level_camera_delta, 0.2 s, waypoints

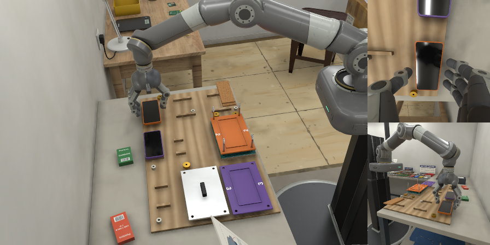R -200 908 1185, -2 100 0, -99 -2 -14, 80, tips 0 -53 176, 30 50 178, 0 50 178, -30 50 178. Base. Camera 966, -4 65 76, 100 7 0

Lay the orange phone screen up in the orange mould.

R500511500500500500501t500500500i500500500m500501500r500501500 B500500500
